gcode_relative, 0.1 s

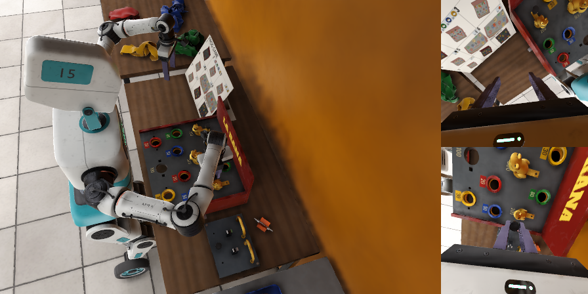R 458 -169 228, 0 0 -100, 100 9 0, 25. L 400 371 329, 0 0 -100, -50 -87 0, 80. Base. Camera 228 -768 1400, 21 52 -83, 95 -30 6

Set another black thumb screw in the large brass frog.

T1 G91 G1 X2.6 Y11.5 Z0.3 A0.0 B-0.1 C9.7 S0.0
